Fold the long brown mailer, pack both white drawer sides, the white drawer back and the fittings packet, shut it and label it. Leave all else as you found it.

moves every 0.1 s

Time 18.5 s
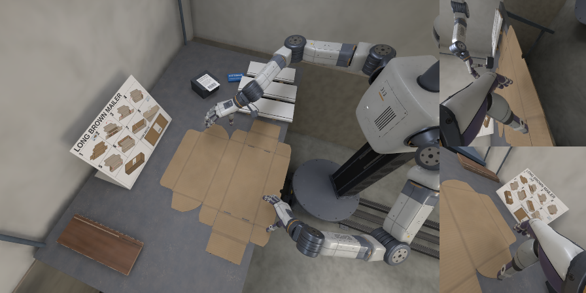C560 R501718409476597494406476476096t515488623i521606624m504607625r487607622l472604602e589672483 L552733309444582512484503401096t515512623i521396625m504394625r487393622l472396602e649717277

L519505516496517494500
L515513514496517494500
L509514509496513496500
L504508504498507498500
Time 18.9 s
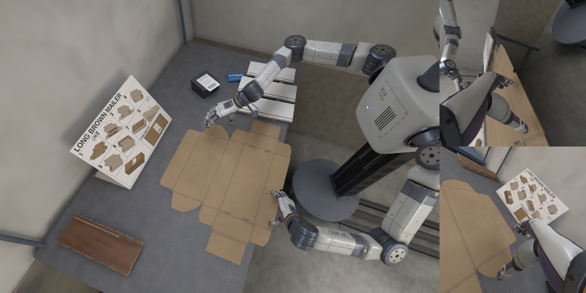C560 R502718409476597494406476476096t515488623i521606624m504607625r487607622l472604602e589672483 L558737314453586517465500406096t515512623i521396625m504394625r487393622l472396602e646715276

hold
hold
hold
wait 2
R502500499500499499500
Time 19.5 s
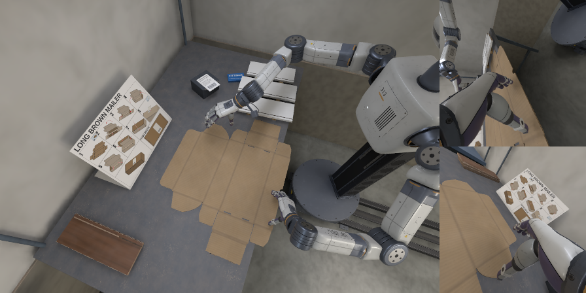C560 R502718409477597494406476476096t515488623i521606624m504607625r487607622l472604602e589672483 L558738314453587518464500407096t515512623i521396625m504394625r487393622l472396602e645715277

R504500499500497498500e502507501
R505500499500496497500e503512501
R506500500500495496500e504517500
R507499500500494496500e505519500
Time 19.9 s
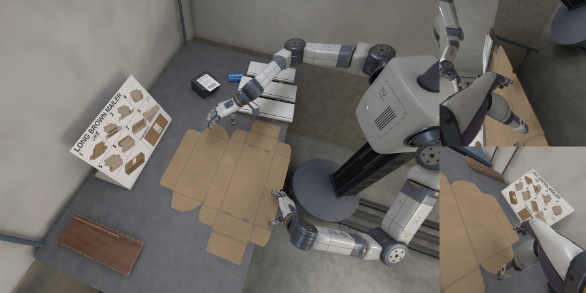C560 R504718409482598493407480470096t515488623i521606624m504607625r487607622l472604602e590676483 L558737314453587518464500407096t515512623i521396625m504394625r487393622l472396602e645715277

R508500502500493496500e507521501
R509500505500491496500e508522502
R509499508499490496500e510524502
R510500512499489496500e512526502
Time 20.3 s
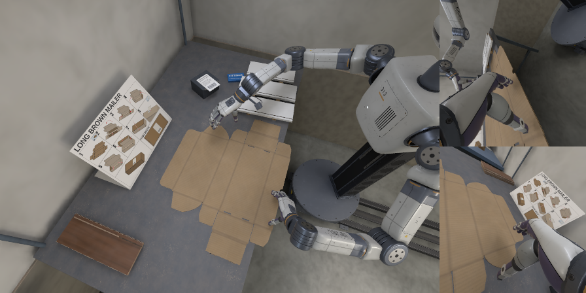C560 R508718411488599490411485458096t515488623i521606624m504607625r487607622l472604602e593685484 L558737314453587518464500407096t515512623i521396625m504394625r487393622l472396602e645715277

R511500517498489496500e514527503
R511500521498488497500e516527504
R511501525497487499500e517527504
R511502529497487501500e519526504
